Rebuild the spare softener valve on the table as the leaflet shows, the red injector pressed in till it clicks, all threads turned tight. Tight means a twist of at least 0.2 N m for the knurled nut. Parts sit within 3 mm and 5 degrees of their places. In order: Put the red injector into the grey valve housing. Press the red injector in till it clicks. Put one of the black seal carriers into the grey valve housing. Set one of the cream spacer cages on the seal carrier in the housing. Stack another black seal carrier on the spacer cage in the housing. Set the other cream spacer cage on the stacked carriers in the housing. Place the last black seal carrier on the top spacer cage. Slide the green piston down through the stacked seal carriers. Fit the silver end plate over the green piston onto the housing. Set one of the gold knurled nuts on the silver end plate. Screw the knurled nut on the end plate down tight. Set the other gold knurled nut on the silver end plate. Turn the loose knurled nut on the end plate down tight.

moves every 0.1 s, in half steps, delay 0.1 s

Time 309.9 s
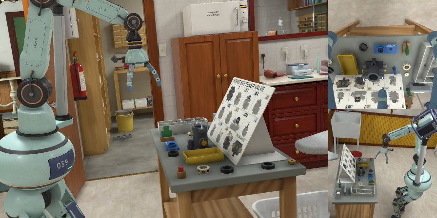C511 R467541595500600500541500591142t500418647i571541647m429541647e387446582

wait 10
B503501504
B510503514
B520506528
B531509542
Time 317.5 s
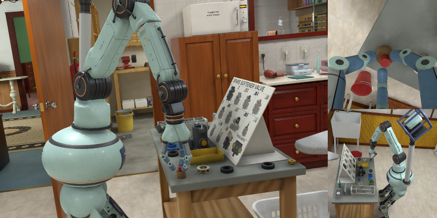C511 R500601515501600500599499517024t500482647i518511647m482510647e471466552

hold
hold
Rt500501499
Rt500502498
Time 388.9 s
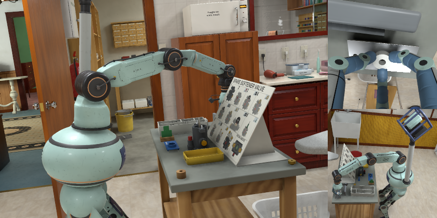C511 R571605678500600500526500596023t500480646i517510646m484509646e500519634

R500478500
R497450500
R494422495t500516492i480487488m520488488
R486404485t500519490i477485485m522487485
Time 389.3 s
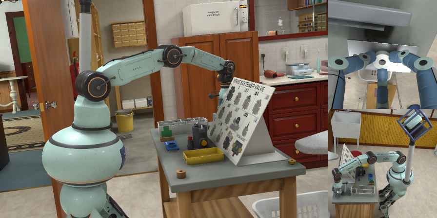C511 R571598678500600500526500596023t500480646i517510646m484509646e499516634

R479398476500502500500t500521489i475484483m525485483
R472400466t500522488i474483481m526485482
R464406459
R457412450
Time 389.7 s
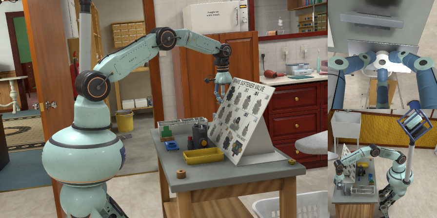C511 R566576672501600500527500596022t500481646i517510646m484509645e494496629

R454420442
R451430435
R448436424500502503500
R445446421
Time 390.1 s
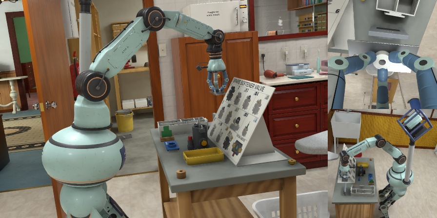C511 R555560659501600500527499596022t500481646i517510646m485509645e484475619

R444456417498502501500i474483482m525484483
R446466413
R448474409
R449482406
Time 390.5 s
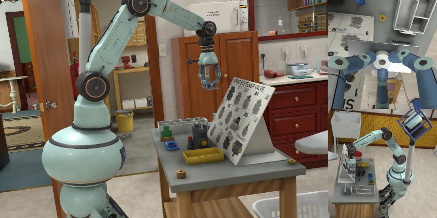C511 R544551640501600500529499596022t500481646i517510646m484509645e471460608

R449492403498502501500
R454502402
R456512403
R461524402
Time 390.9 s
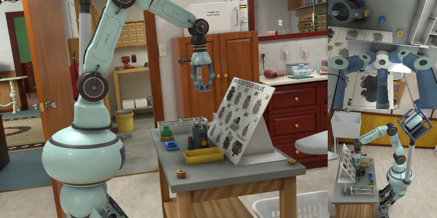C511 R533550618501600500529499596022t500481646i517510646m484509645e459452598

R466534403500502500500
R473544408
R479556416
R487558437
